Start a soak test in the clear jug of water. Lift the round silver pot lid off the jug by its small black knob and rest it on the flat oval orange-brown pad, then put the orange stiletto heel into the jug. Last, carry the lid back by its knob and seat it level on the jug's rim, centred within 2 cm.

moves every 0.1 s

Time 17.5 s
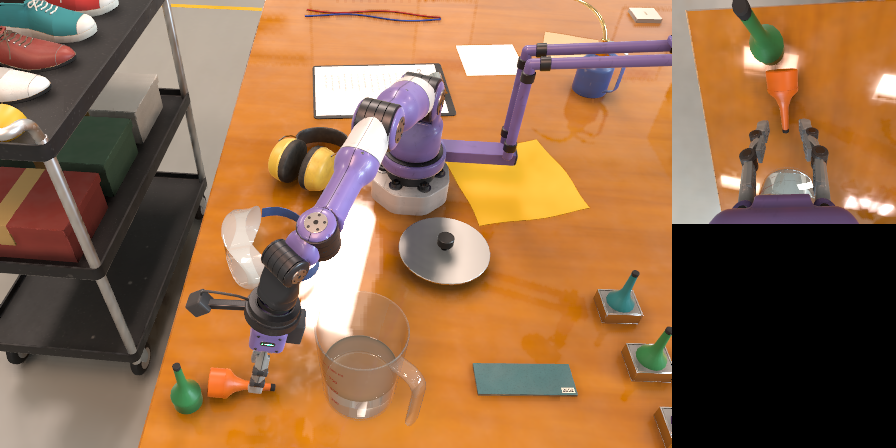C545 R474679359476597493498507600037

R495518500500500500494
R495516500
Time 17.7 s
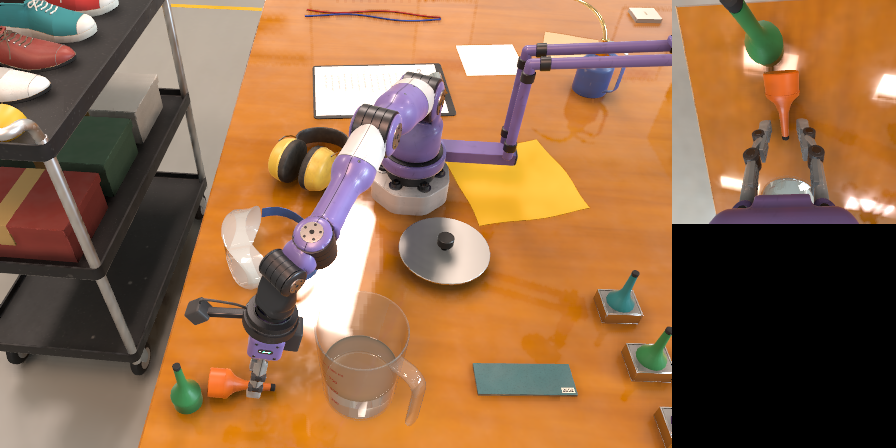C545 R473683359476597493498507600031

R497511499
R498505499
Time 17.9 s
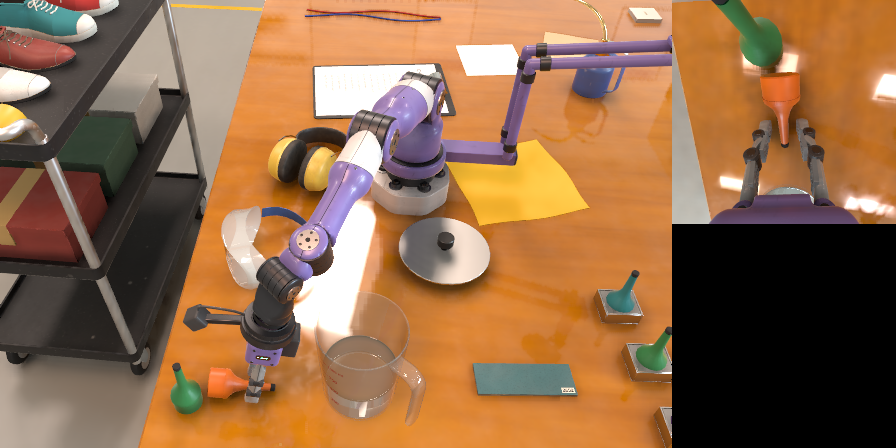C545 R472685359477597493498507600031

hold
R500500500
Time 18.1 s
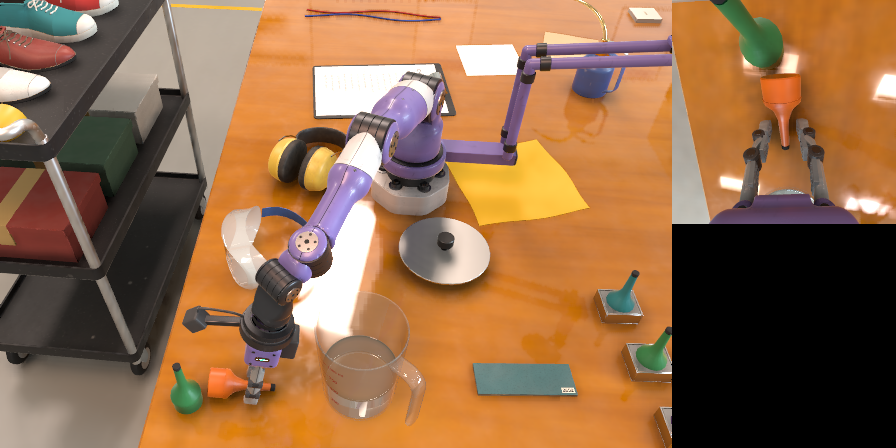C545 R472686359476597493498507600031

R501500500500500501469
hold
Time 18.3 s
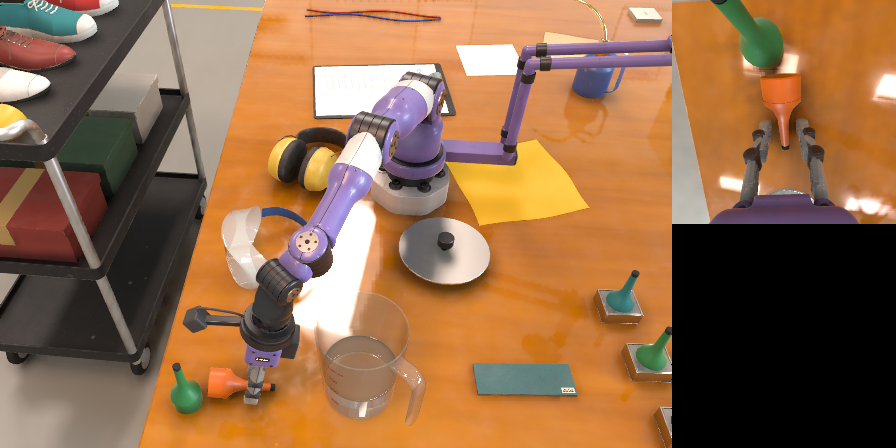C545 R472686359476597493498507600031

R500500500
hold
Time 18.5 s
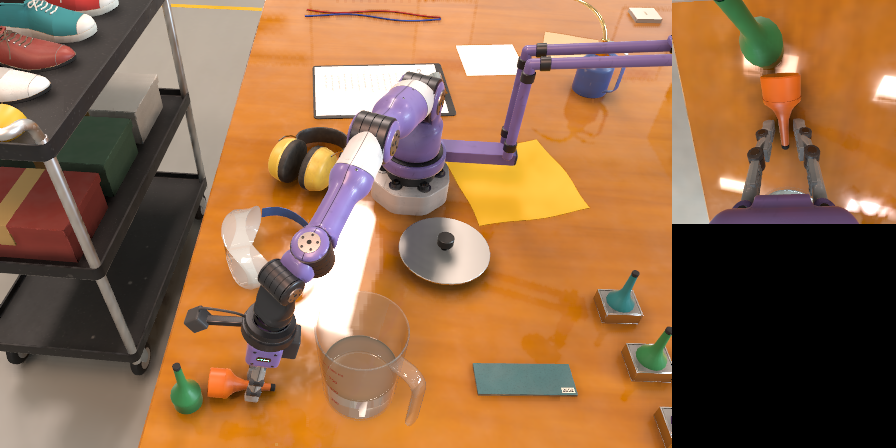C545 R472686359476597493498507600015

hold
hold
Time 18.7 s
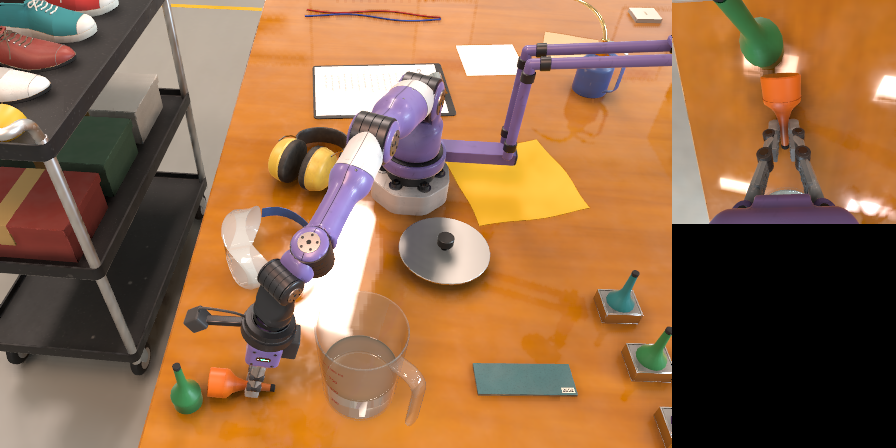C545 R472686359476597493498507600009

hold
hold
R500493500
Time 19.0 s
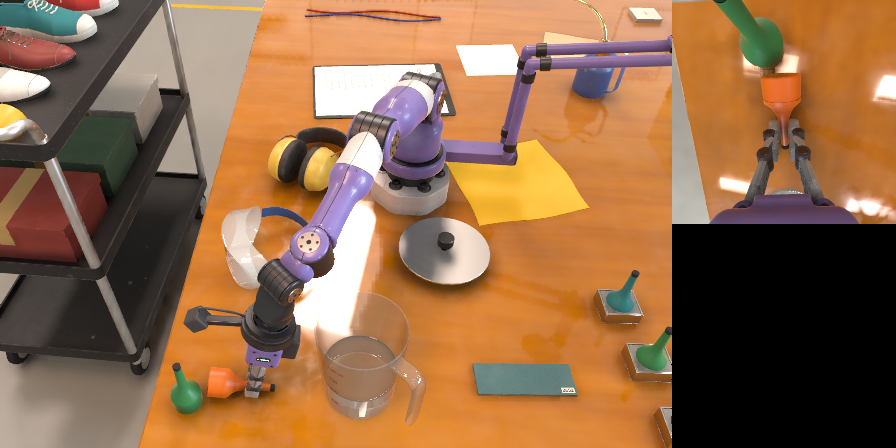C545 R472685359476597493498507600009

R500484500
R503471502500499499500
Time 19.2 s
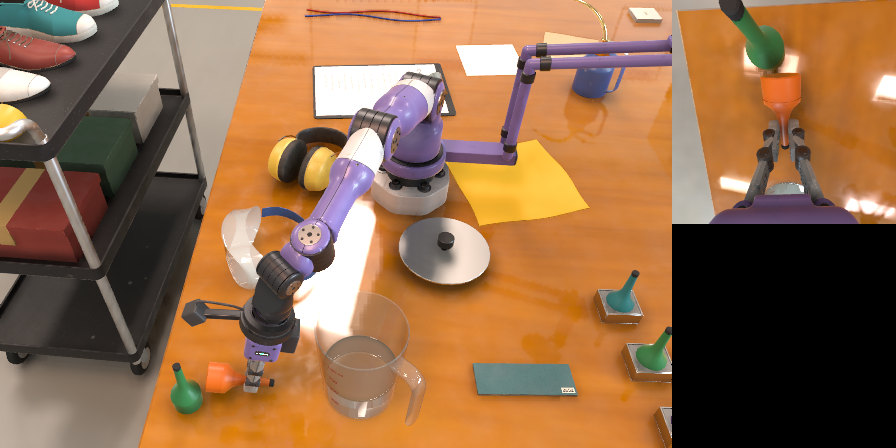C545 R472681359476597493497507600009

R506459504500497499500
R509453507500496498500
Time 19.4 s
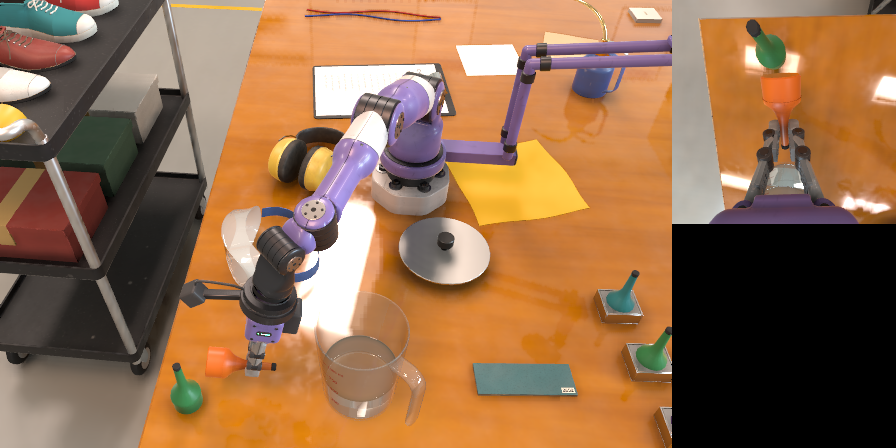C545 R474671360477597492495507600009

R513451509500494497500
R519453509500492497500
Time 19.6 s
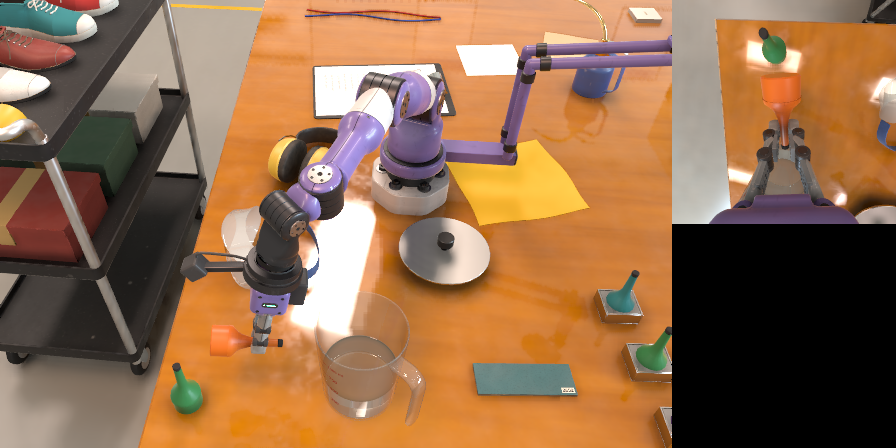C545 R477660362479597490490508599009

R525456507501489497500
R533464505501486498500
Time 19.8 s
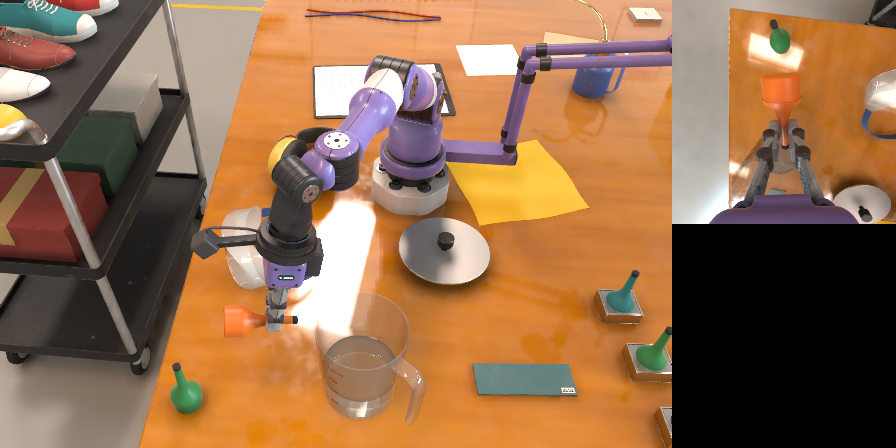C545 R483650363482598488481508598009

R539474503502484499500
R541484501503483500500
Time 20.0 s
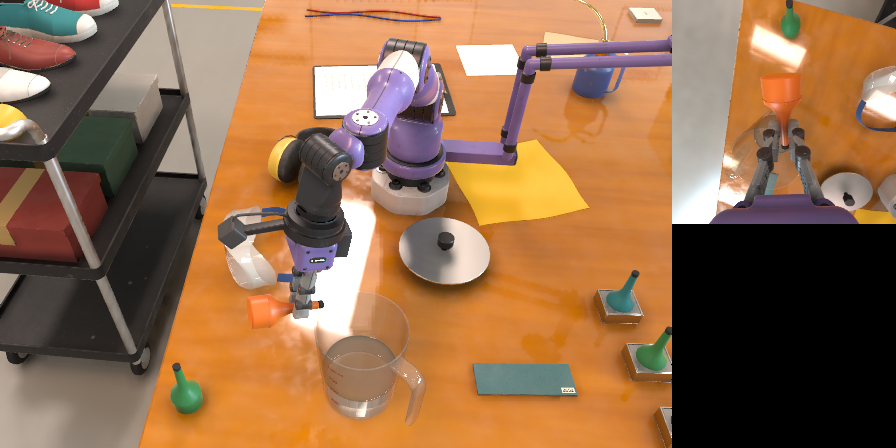C545 R492645363484598488469507595009

R541492499503482501500
R540498498503483502500
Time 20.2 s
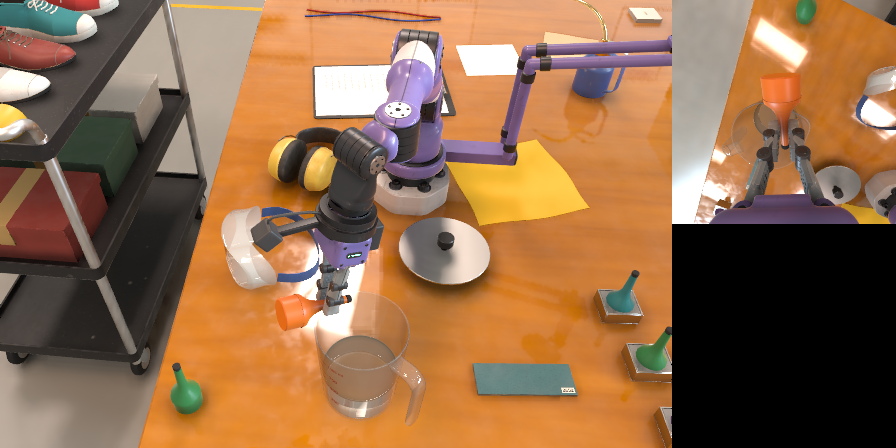C545 R501644363484598488456504590009

R539501497503484502500
R530501497502487502500
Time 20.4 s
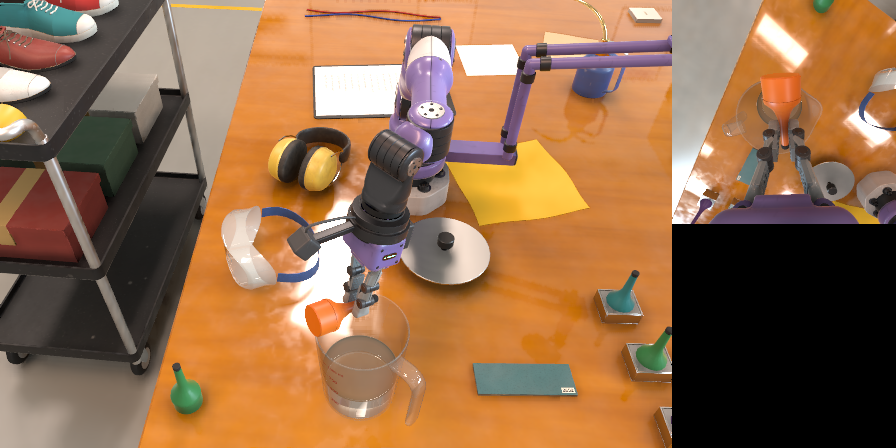C545 R509644362483598488446501584009

R520501498502491501500
R510501499501495500500
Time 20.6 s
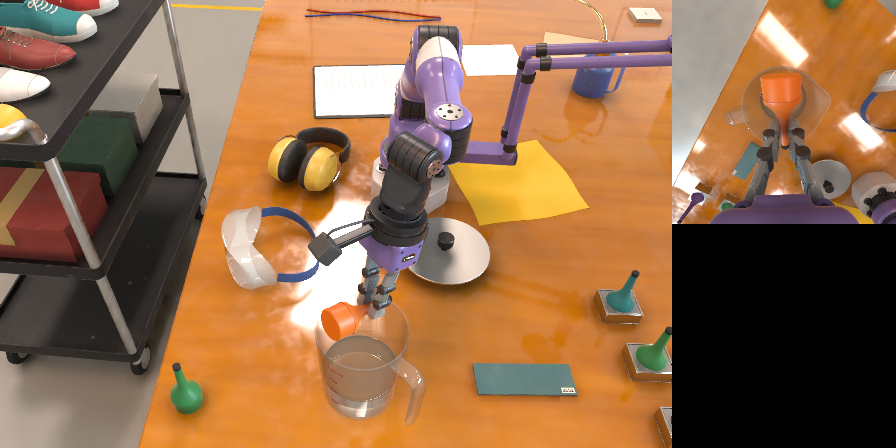C545 R512644362483598488442500581009

hold
hold
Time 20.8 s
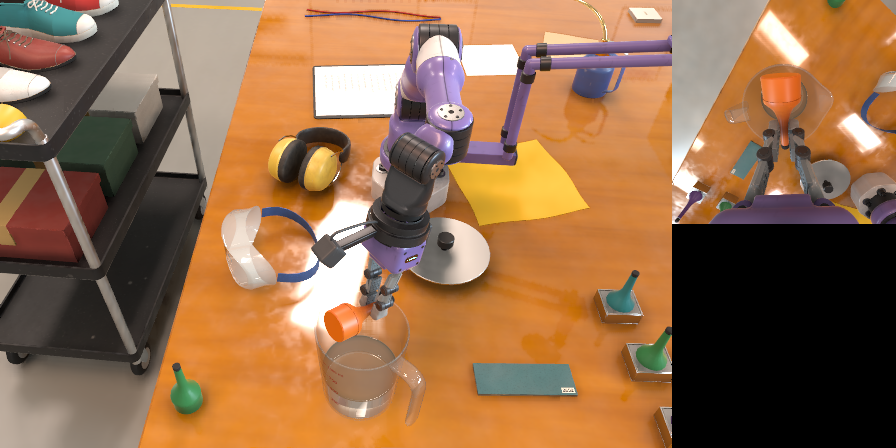C545 R513645362483598488441500581009

hold
R500505500502499499500
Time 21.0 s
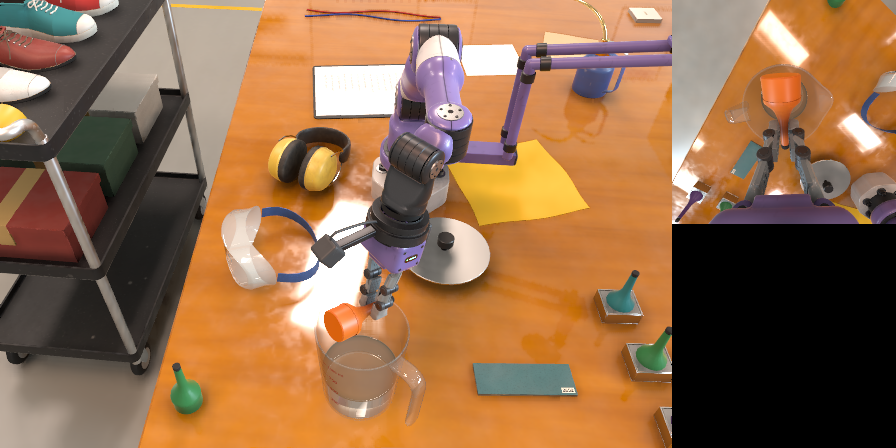C545 R513645362484598488441500581009

R500512500504498497500
R499521500507497494500
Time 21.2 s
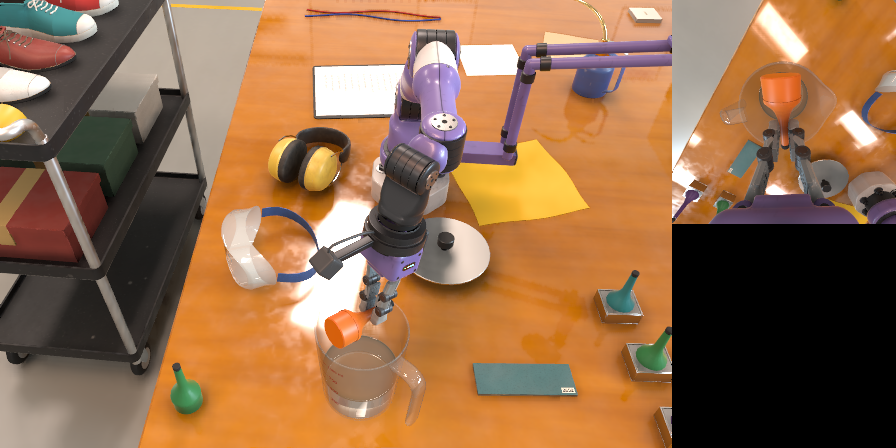C545 R513649362487599492439498579009

R498527500510496491500
R499530499509496492500
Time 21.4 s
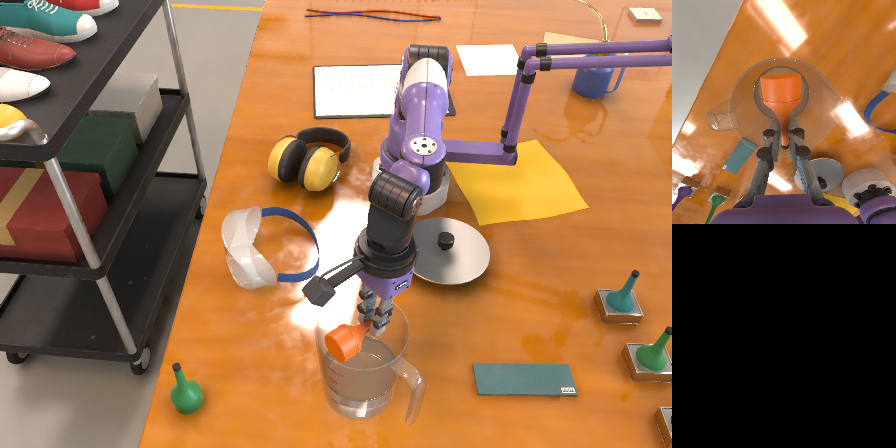C545 R512655362494600500437496577009

R499530499506497495500
R499525500503499497500
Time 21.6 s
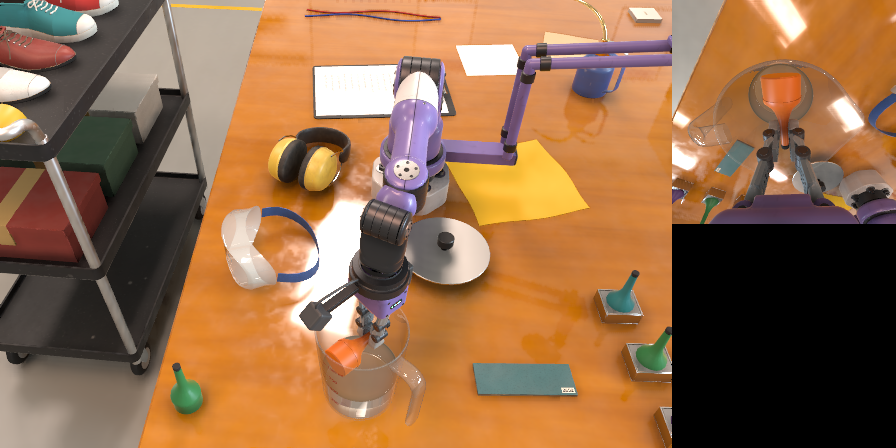C545 R512662362497600504435495576009

R500519500
R500515500
